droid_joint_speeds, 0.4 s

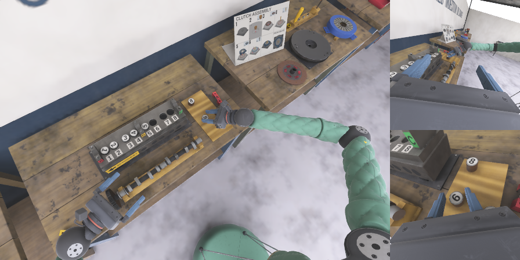R joints 40 62 -55 115 -133 37 24, 789 -278 55, 69 43 -58, 53 -85 0, 47. L joints 23 57 -21 124 124 -41 129, 653 197 275, 24 -97 -7, -97 -25 3, 110. Torso joints 577. Base. Camera 481 118 983, 28 -30 -91, -59 -80 8

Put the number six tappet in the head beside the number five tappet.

[-0.03, -0.01, 0.00, -0.02, -0.02, -0.02, 0.00, 0.57, 0.00, 0.00, 0.00, 0.00, 0.00, 0.00, 0.00, 0.00, 0.000, 0.000, 0.000, 0.000]
